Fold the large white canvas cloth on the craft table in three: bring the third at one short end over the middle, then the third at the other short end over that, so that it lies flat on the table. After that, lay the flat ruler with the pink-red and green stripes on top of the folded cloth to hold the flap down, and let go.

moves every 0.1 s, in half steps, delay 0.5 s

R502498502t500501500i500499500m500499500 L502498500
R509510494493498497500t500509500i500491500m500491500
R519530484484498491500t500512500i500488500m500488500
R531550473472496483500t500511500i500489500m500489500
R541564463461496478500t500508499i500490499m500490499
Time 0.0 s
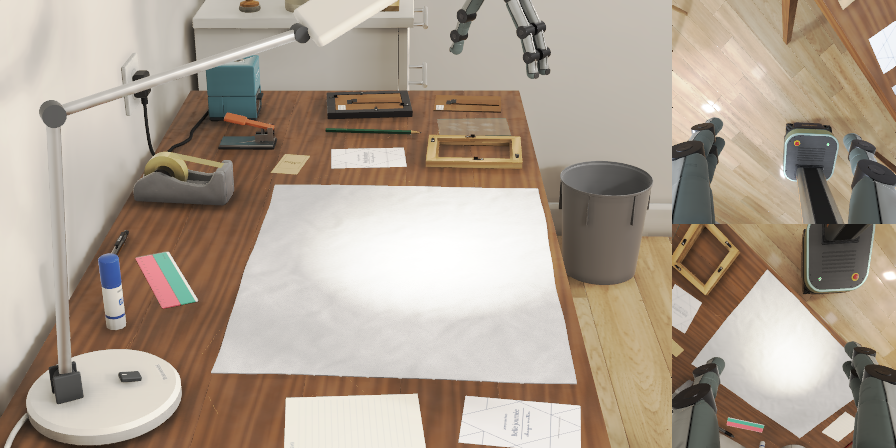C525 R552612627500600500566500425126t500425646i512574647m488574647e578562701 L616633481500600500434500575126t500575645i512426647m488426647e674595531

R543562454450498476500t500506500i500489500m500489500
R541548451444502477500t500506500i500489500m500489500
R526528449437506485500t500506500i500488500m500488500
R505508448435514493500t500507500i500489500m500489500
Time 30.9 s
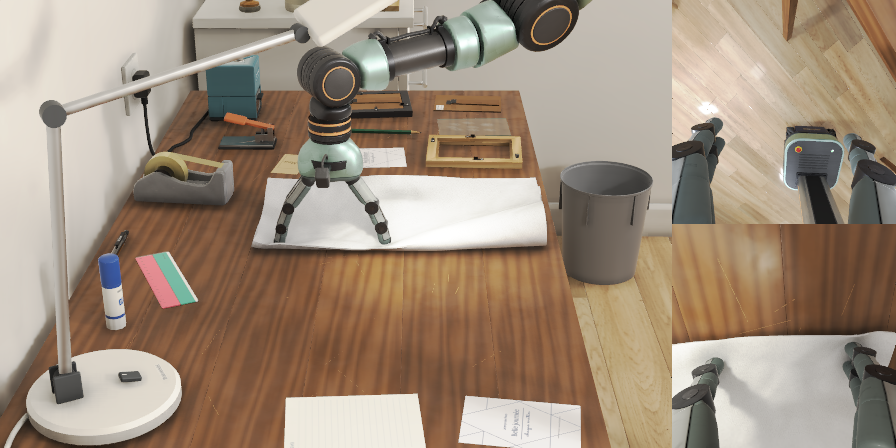C525 R493674615499600500400499509126t500424645i512574647m488574647e567600642 L616653481500600500434500575126t500575645i512426647m488426647e674616531

R542440497
R574462494
R600478491
R616486490
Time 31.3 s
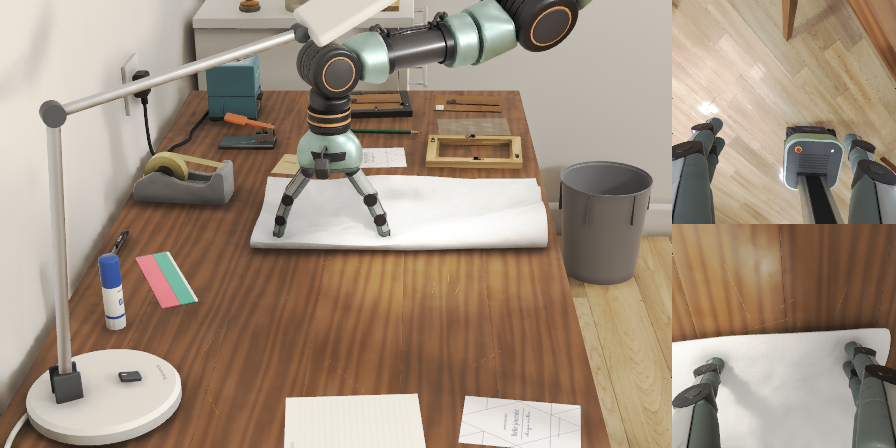C525 R493669615499600500400499509126t500425646i512574647m488574647e567600644 L616654481500600500434500575126t500575645i512426647m488426647e674616531

R625492490
R629496489
R614510490
R602534491
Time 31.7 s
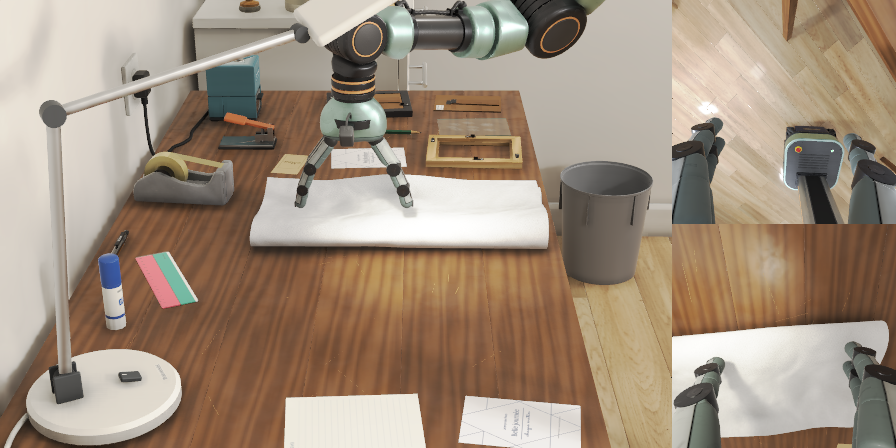C525 R504658614498600500400498509126t500425646i512574647m488574647e572605652 L616653481500600500434500575126t500575645i512426647m488426647e674616531

R566558494
R530576498
R506568501
R500544500
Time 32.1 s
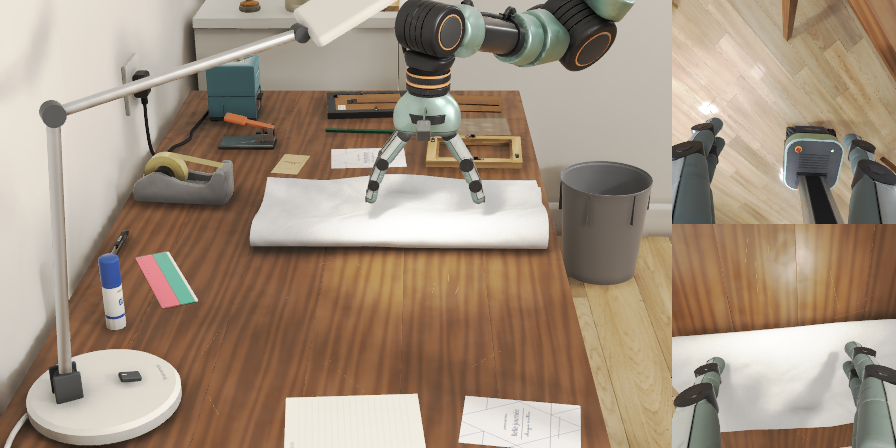C525 R530657612498600500400498509126t500425646i512574647m488574647e586614663 L616653481500600500434500575126t500575645i512426647m488426647e674616531

R502520500
hold
Rt500501500
R502504502
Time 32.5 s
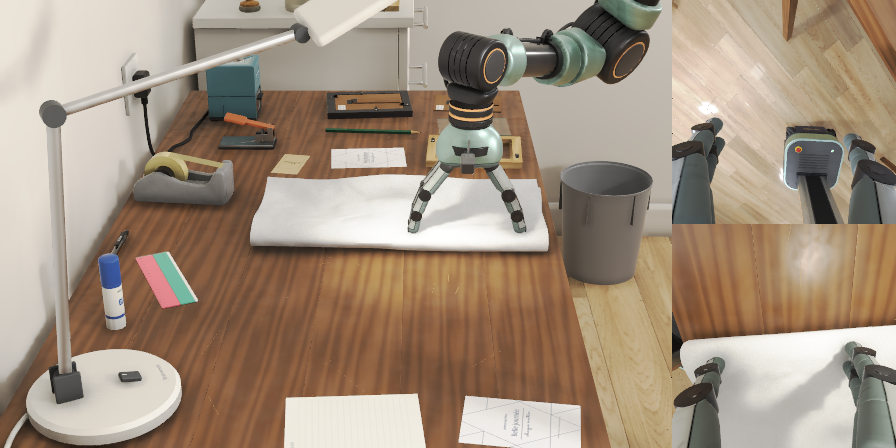C525 R541670611499600500400499509126t500425646i512574647m488574647e599620665 L616653481500600500434500575126t500575645i512426647m488426647e674616531

hold
R502490502
R502468502t500501500
R500444502
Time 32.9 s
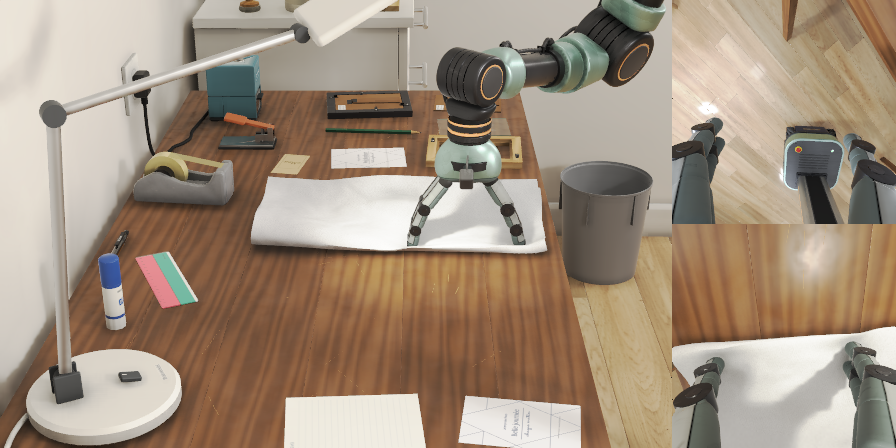C525 R541674611499600500400499509126t500425646i512574647m488574647e600621664 L616653481500600500434500575126t500575645i512426647m488426647e674615531

R501430506
R503440534
R508458574
R510480596
R511492598
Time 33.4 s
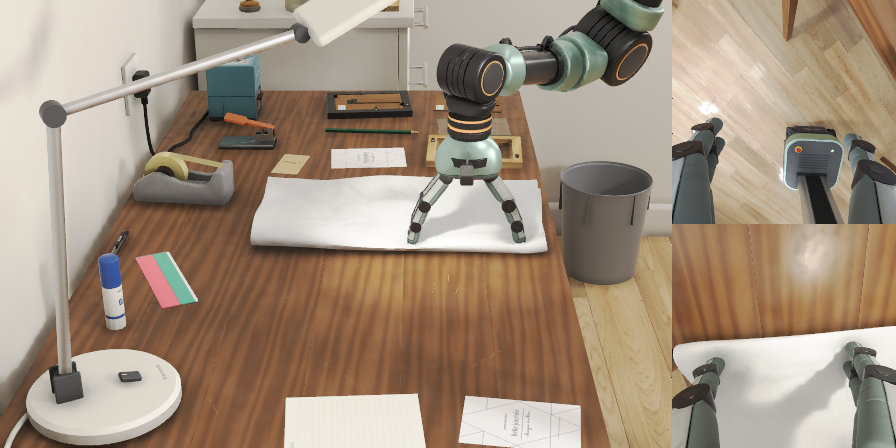C525 R541671611499600500400499509126t500425646i512574647m488574647e600620664 L616654481500600500434500575126t500575645i512426647m488426647e674616531

R509500592
R509516592
R509534582
R504556550
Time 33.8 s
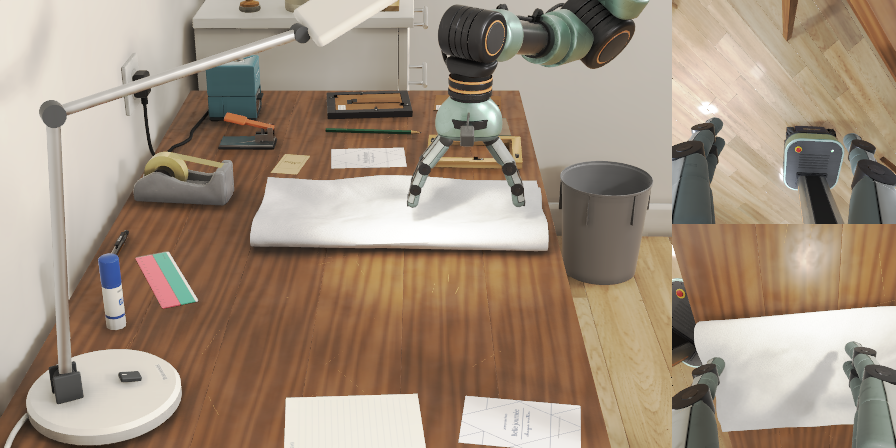C525 R541659618499600500400499509126t500425645i512574647m488574647e594614677 L616654480500600500434500575126t500575645i512426647m488426647e674616531

R502566520
R502552502
R502530500
R502512500t500499500
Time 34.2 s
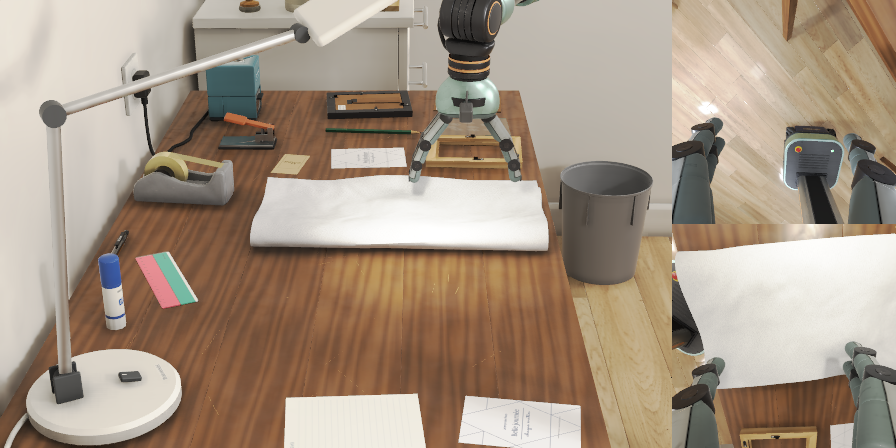C525 R543660639499600500400499509126t500425645i512574647m488574647e588589704 L616653481500600500434500575126t500575645i512426647m488426647e674616531

R502498500
R502480500
R500456500
R494432501
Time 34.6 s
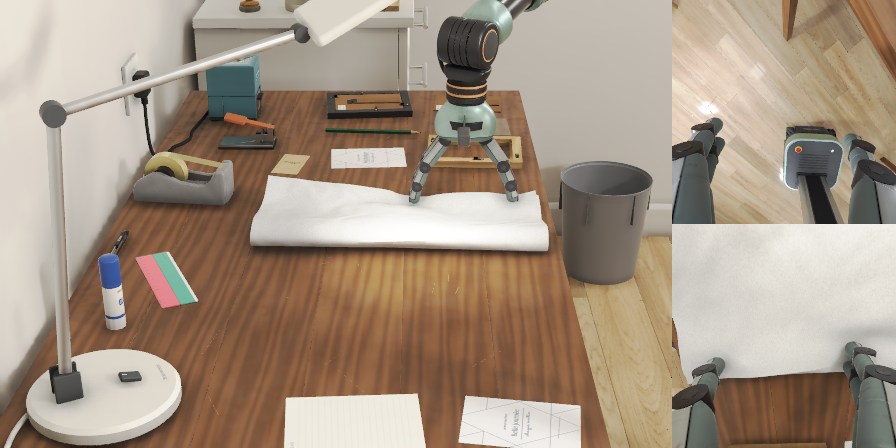C525 R543673645499600500400499509126t500425645i512574647m488574647e593592704 L616653481500600500434500575126t500575645i512426647m488426647e674615531

R480422502
R432444506
R384474512
R368494512
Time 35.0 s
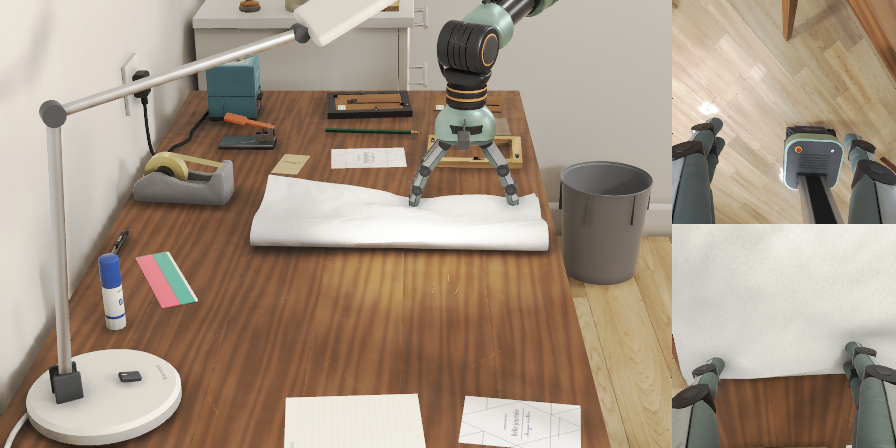C525 R543672645499600500400499509126t500425645i512574647m488574647e592592704 L616653481500600500434500575126t500575645i512426647m488426647e674615531

R368498512
R377502510
R386508510
R424538506
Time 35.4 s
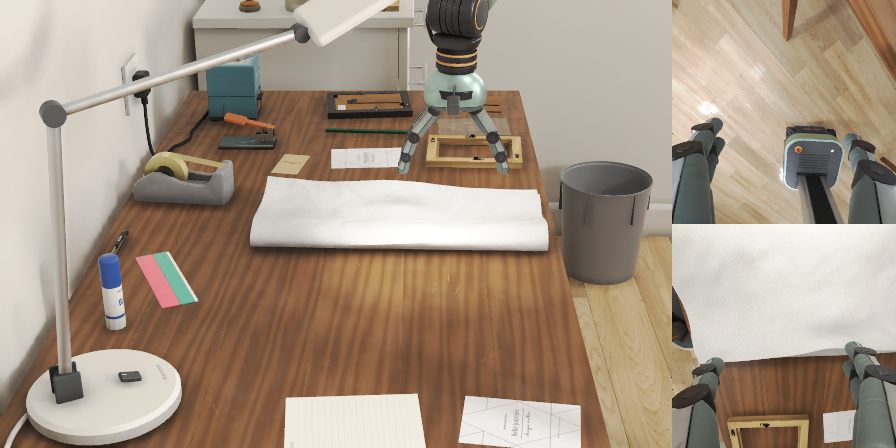C525 R536659646499600500400499509126t500424645i512574647m488574647e582578707 L616653481500600500434500575126t500575645i512426647m488426647e674615531

R462576502
R490578500
R500552500
R504524501
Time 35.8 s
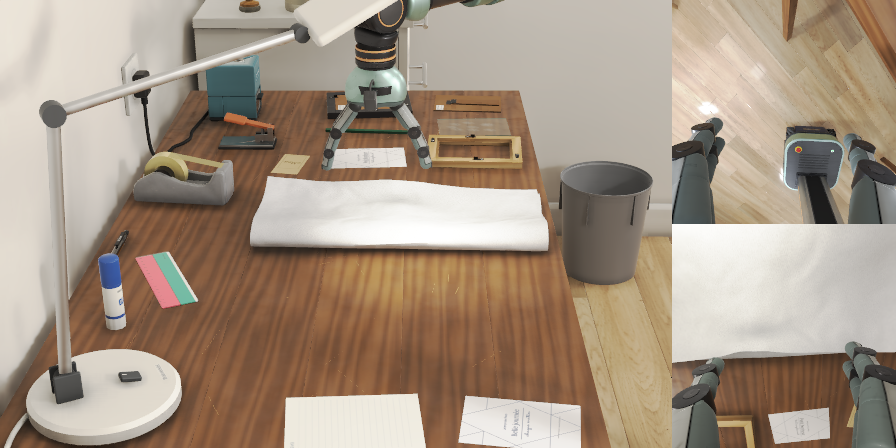C525 R507659648500600499400500509126t500424645i512574647m488574647e577595688 L616653481500600500434500575126t500575645i512426647m488426647e674616531

hold
hold
Rt500501501
hold
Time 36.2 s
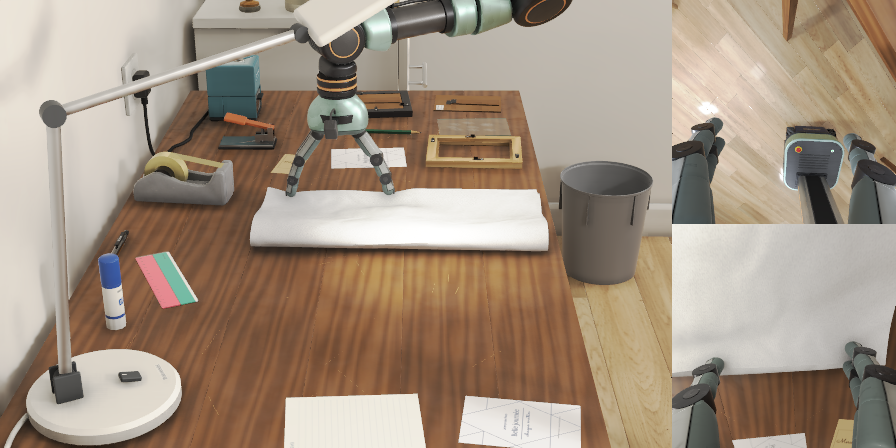C525 R496671649500600499400500509126t500424645i512574647m488574647e572600672 L616653481500600500434500575126t500575645i512426647m488426647e674616531

R504494499
R502476500t500502500m500500499
R502454500
R502434500t500500499
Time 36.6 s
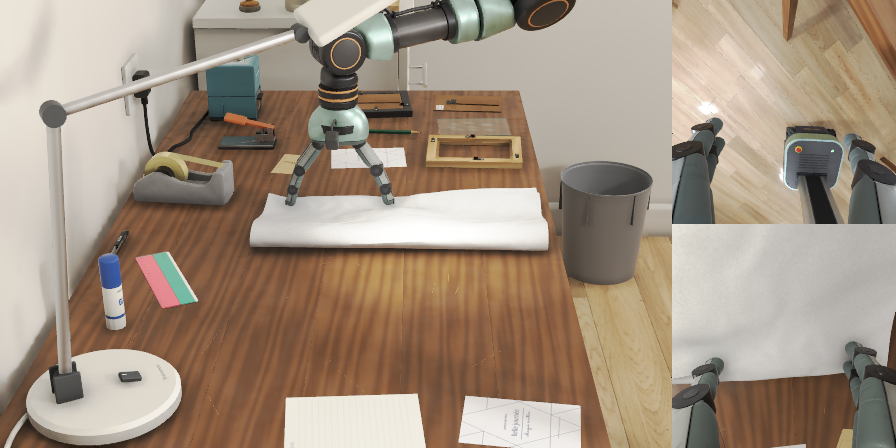C525 R496674649499600500400499509126t500424645i512574647m488574647e572600671 L616653481500600500434500575126t500575645i512426647m488426647e674616531

R498426490499504504500t500499500m500501500
R485424468494514511500t500499500
R469432439488524521500
R451442412482534530500
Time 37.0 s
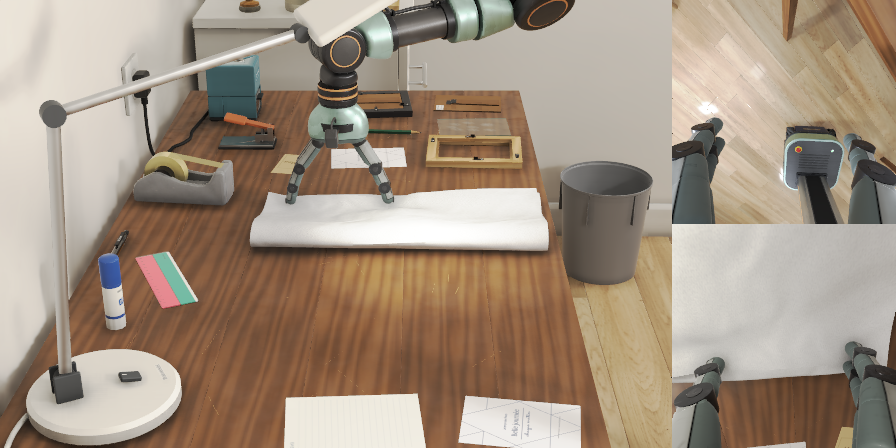C525 R496672649499600500400499509126t500425646i512574647m488574647e572600672 L616653481500600500434500575126t500575645i512426647m488426647e674616531

R441450394477540536500
R440454392473540534500m500499500
R440454390469540535500
R440454392467538536500
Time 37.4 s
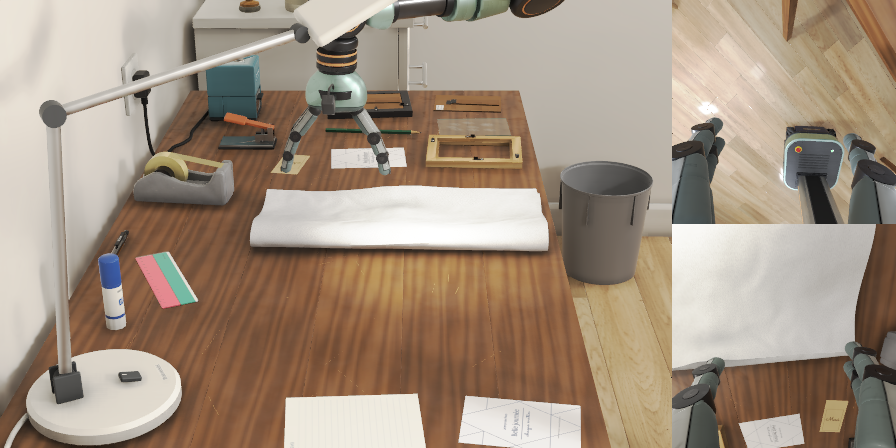C525 R494658646495600499401495513126t500425645i512574647m488575646e571597677 L616653481500600500434500575126t500575645i512426647m488426647e674616531

R438452390464538534500
R438454392462536533500
R438456389458534531500
R440456390456530532500
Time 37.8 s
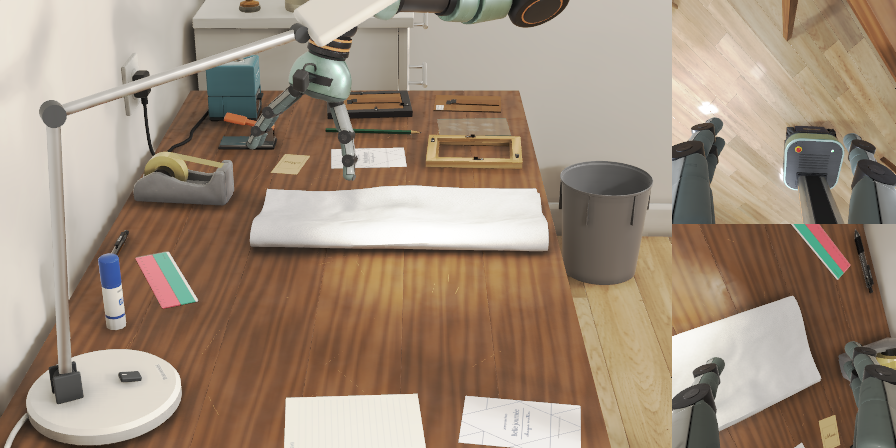C525 R482647625470595487412478541126t500425646i512574647m488574646e570599668 L616653481500600500434500575126t500575645i512426647m488426647e674616531

R440456392453528530500
R439458394453526528500
R445462403456522526500
R457470423465516520500
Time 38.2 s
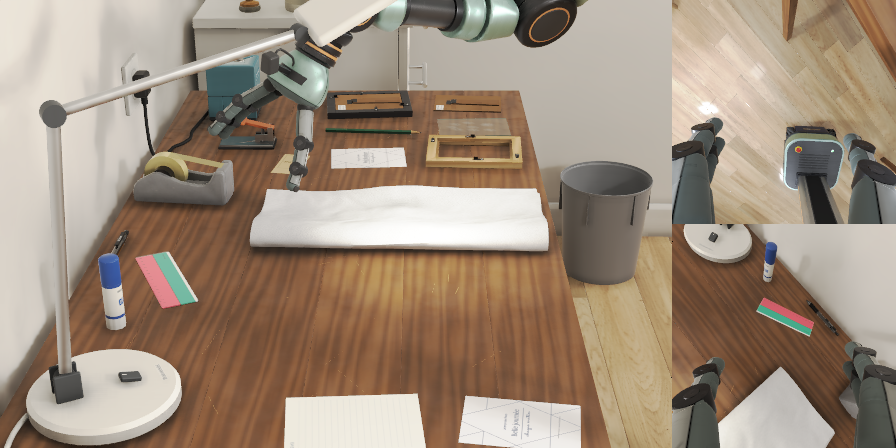C525 R467637602444580477434474570126t500425646i512574647m488574646e569602653 L616653481500600500434500575126t500575645i512426647m488426647e674616531

R475480448476510513500
R492490479489504506500
hold
hold
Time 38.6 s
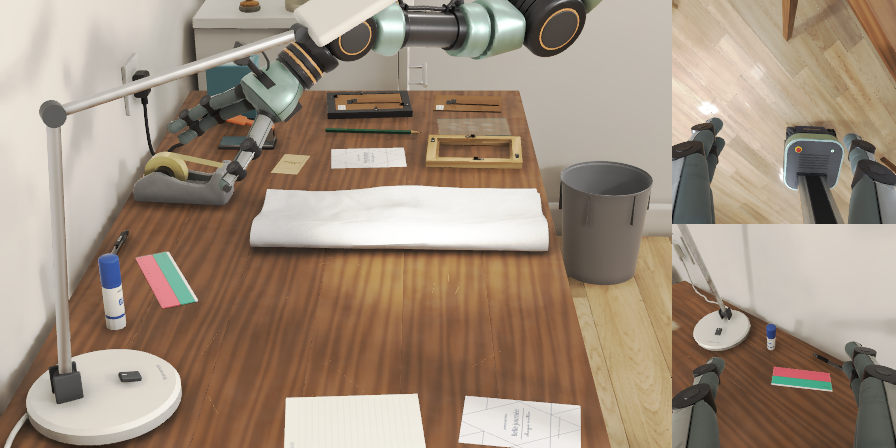C525 R453627578423556468455490589126t500425646i512574647m488574646e568599634 L616653481500600500434500575126t500575645i512426647m488426647e674616531

hold
hold
hold
hold
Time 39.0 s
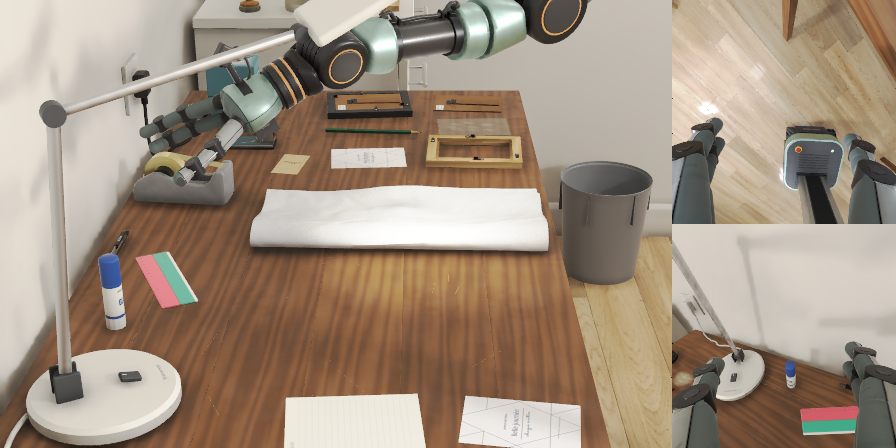C525 R446623565416541465463502593126t500425646i512574647m488574646e566592624 L616653481500600500434500575126t500575645i512426647m488426647e674616531

R505496503
hold
hold
hold
R502500502 L502500500
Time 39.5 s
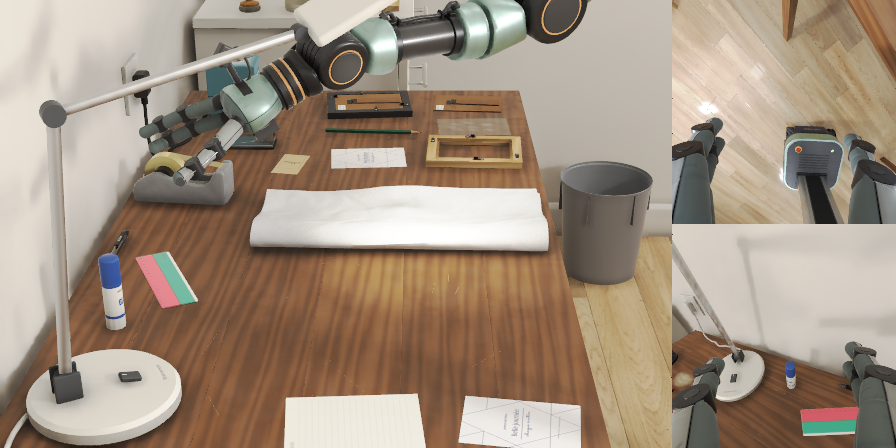C525 R446623566416541465463502593126t500425646i512574647m488574646e566592624 L616653481500600500434500575126t500575645i512426647m488426647e674616531

R502506502e497504497 L502508502e498508498
R502518502e497518497 L502520502e498520498
R502530502e497530497 L502532502e498532498
R502540502e499536496 L502540500e498538498
R504548501e499538494 L502550500e500542498
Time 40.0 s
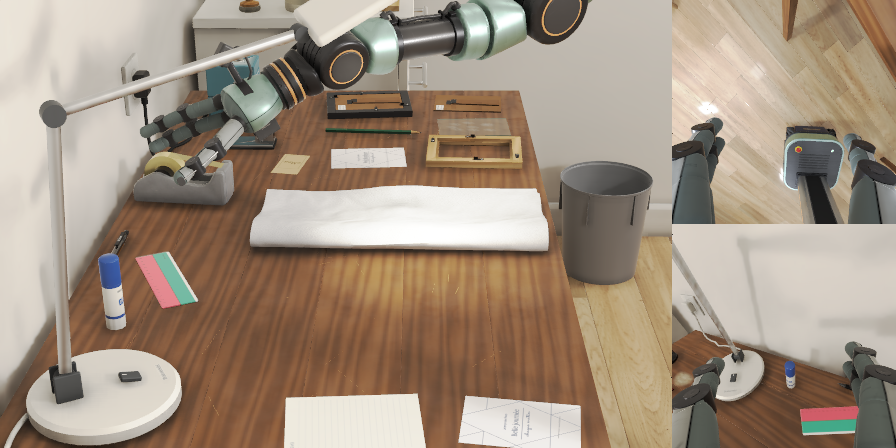C525 R446623566416541465463502593126t500425646i512574647m488574646e566592624 L616653481500600500434500575126t500575645i512426647m488426647e674616531

R504548501e499538494 L502550500e500542500
R504542499e497536495 L502544502e498542498
R502536500e497536497 L500536502e498540498
R504542501e497540497 L500542502e498542498
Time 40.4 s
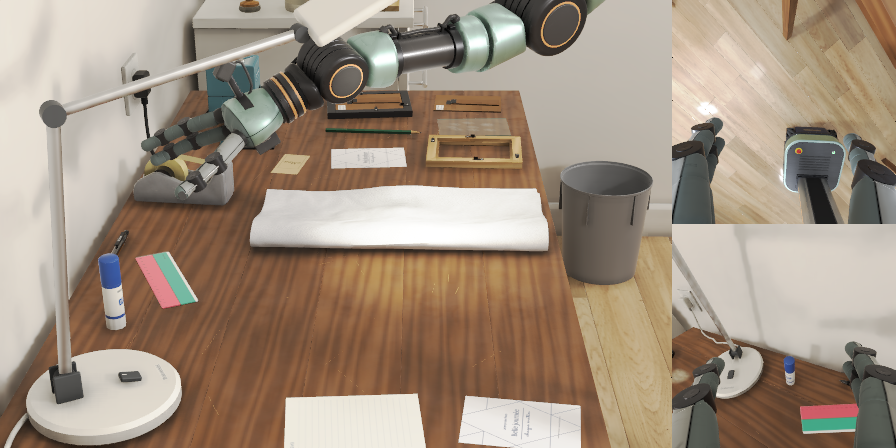C525 R446629566416541465463502593126t500425646i512574647m488574646e566596624 L616659481500600500434500575126t500575645i512426647m488426647e674620531

R502540502e498540498 L502540500e498540498
R502538502e497538497 L502540500e497540497
R502540502e497538497 L502544500e500542498
R502540502e499538496 L502542500e498542498
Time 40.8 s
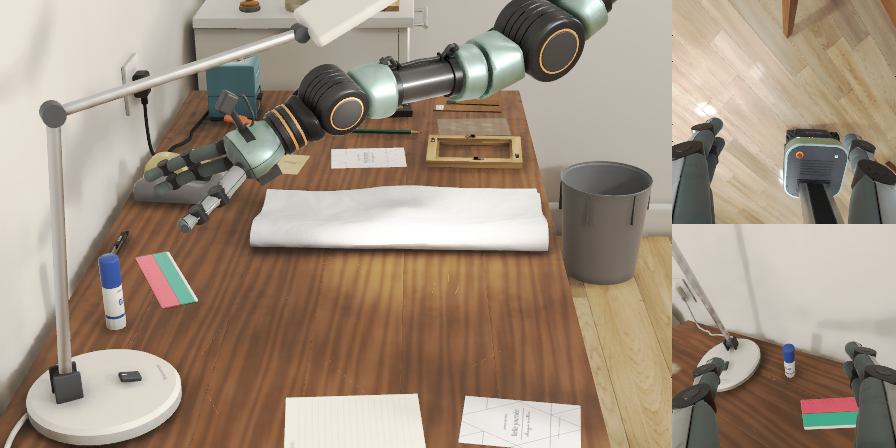C525 R446639566416541465463502593126t500425646i512574647m488574646e566605624 L616669481500600500434500575126t500575645i512426647m488426647e675629531

R502538502e500540498 L502540502e498542498
R504540501e500542498 L502540502e498542498
R504540501e500540498 L502540502e498542498
R502538502e497538497 L500540500e498540498
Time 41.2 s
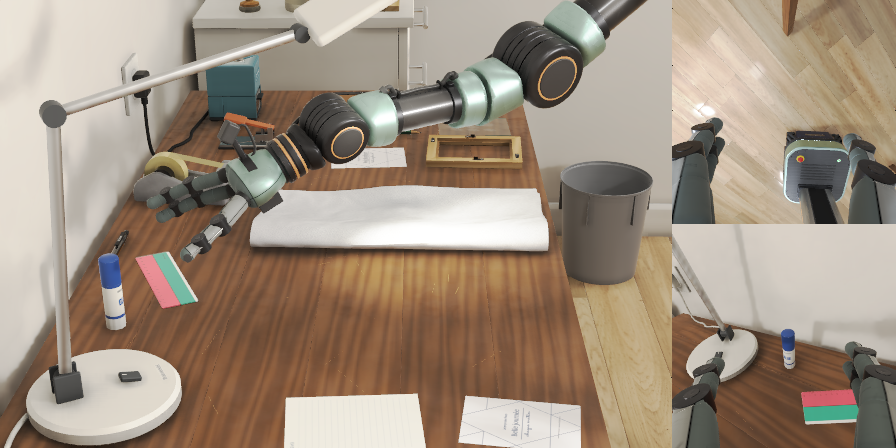C525 R446649566416541465463502593126t500425646i512574647m488574646e566615623 L616679481500600500434500575126t500575645i512426647m488426647e674638531

R502538502e497538497 L500542500e498540498
R502536502e498538498 L502538500e498540498
R502528502e500540498 L502528502e497540497
R502516502e500528498 L502516502e497528497
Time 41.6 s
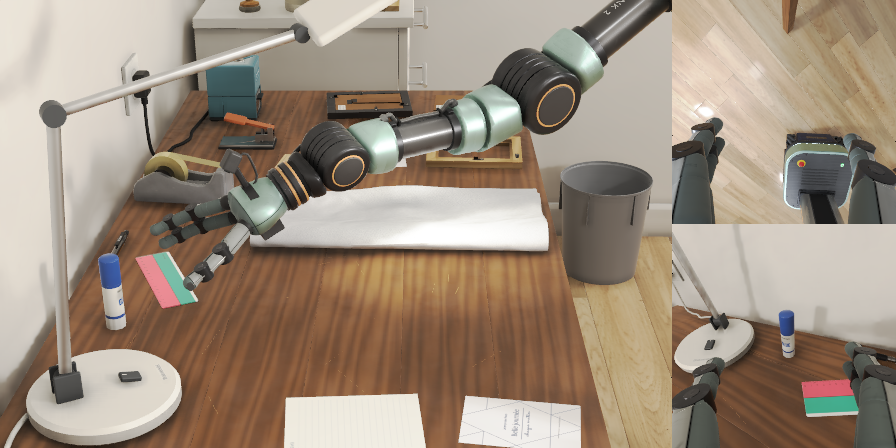C525 R446658566416541465463502593126t500425646i512574647m488574646e566624624 L616688481500600500434500575126t500575645i512426647m488426647e675648532

hold
hold
R504496501
hold
